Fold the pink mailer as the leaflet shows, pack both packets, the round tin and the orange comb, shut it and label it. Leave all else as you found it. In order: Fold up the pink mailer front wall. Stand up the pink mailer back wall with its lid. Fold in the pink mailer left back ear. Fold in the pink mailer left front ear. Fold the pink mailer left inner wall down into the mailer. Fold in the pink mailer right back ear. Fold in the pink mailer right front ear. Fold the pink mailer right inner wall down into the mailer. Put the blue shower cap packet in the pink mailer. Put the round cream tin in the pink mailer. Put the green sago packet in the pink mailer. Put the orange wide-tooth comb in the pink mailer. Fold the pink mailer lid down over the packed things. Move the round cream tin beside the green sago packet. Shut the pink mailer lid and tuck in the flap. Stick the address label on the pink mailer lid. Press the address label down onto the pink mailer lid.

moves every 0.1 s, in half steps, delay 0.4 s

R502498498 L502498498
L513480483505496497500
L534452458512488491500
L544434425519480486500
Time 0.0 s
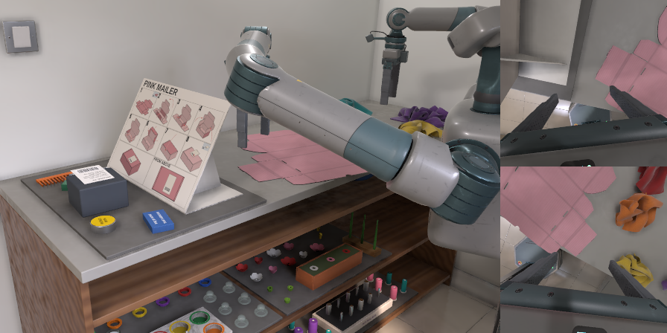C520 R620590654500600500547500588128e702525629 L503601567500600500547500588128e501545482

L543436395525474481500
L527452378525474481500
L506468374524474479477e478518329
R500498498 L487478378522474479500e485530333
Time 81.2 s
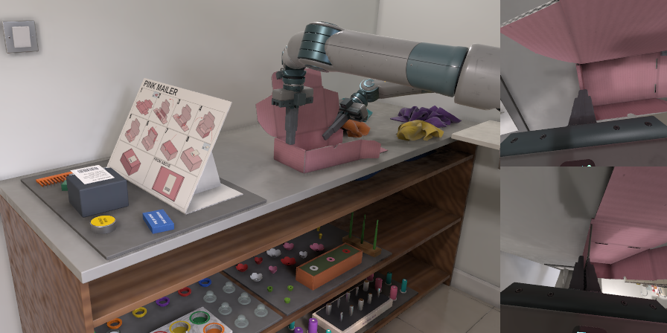C520 R567626658431555452555497417002e692571665 L534618614500600500584500555000e540533531

L502520498e504510509
L500544498
L500562498
L499566496
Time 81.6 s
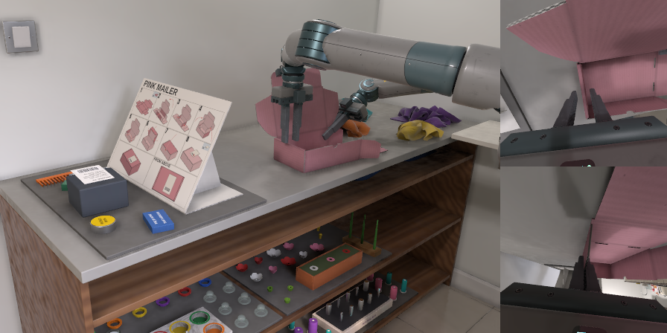C520 R567626658431555452555496417002e693570665 L533615614500600500584500555032e540531530

L499548496
L500528498
L500510498
hold
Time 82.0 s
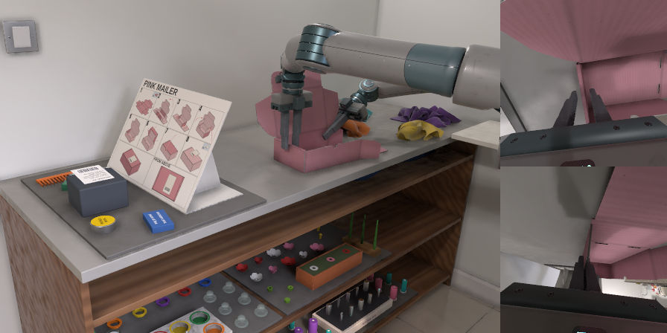C520 R567626658431555452555496417002e693570665 L533622613500600500584500555032e540533531

hold
L500500498500500500468
hold
hold
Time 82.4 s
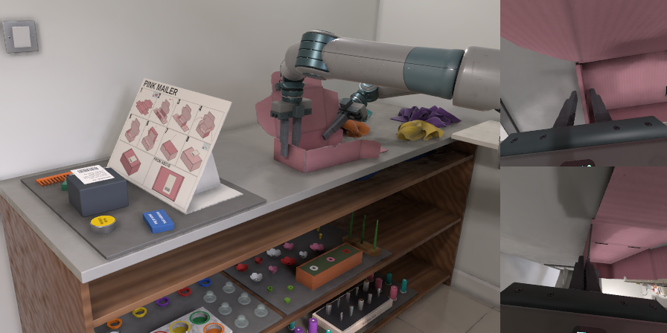C520 R567626658431555452555496417002e693570665 L533627613500600500584500555032e540537531

hold
R501512496500500500518
hold
hold
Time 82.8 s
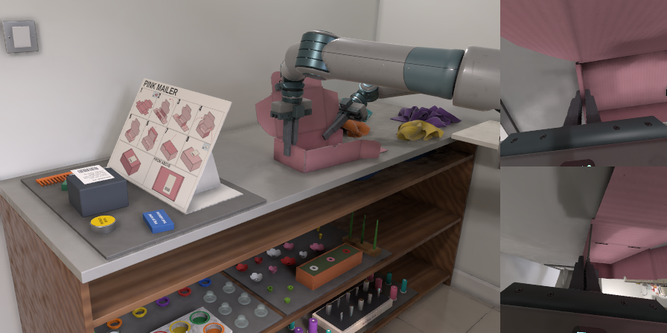C520 R567626658431555452555496417002e693570665 L533627613500600500584500555009e540537531

hold
R506490499
R530472518504496501500
R559452539508494500500
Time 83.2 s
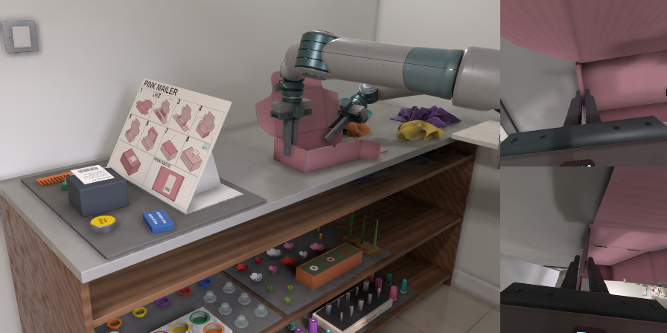C520 R567628658432555452555496417020e692571665 L533627614500600500584500555009e540537531

R583434556513492501500
R595428562515490501500
R597424563515490501500
R591432563516488501480
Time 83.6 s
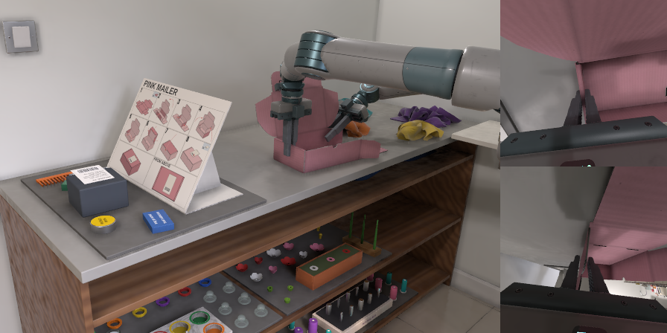C520 R569626660432555452556497417020e694571665 L533627614500600500584500555009e540537531

R559470559519488502500
R523514552521486502500e482496500
R495550546523484503500e449514499
R482564539525484503500
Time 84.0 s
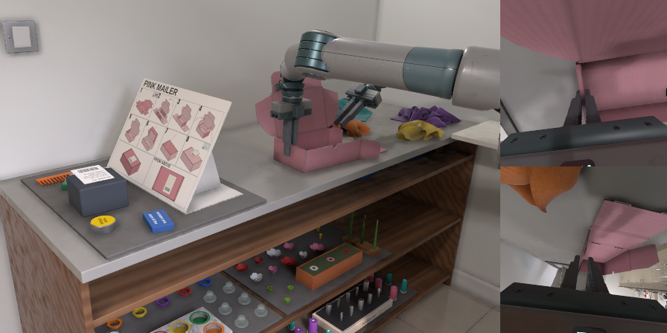C520 R584615670434558453560504420020e705564668 L533627614500600500584500555009e540537531

R473560516527484502500
R467552489527484502500
R460544467527484502500
R463538459528484504500
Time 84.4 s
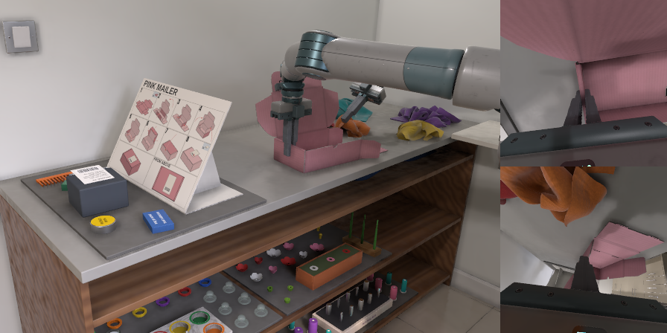C520 R588616679436562455566514426000e706561668 L533627613500600500584500555009e540537531

R479526459530482508500
R500512463535478511500
R516502468538478515500
R522496471540478514500
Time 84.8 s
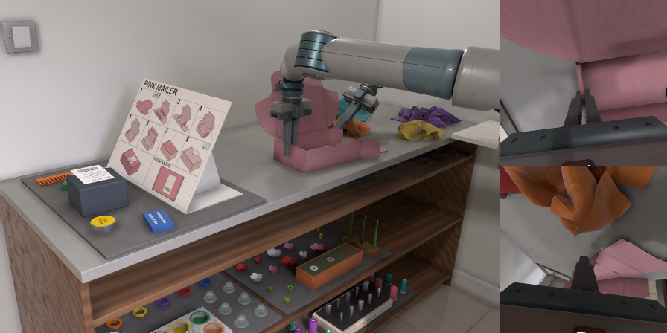C520 R583625678439568459572525435000e699564667 L533627614500600500584500555009e540537531

R521496471543480511500
R518496470545480509500
R514496468546482507500
R511494467546484505500
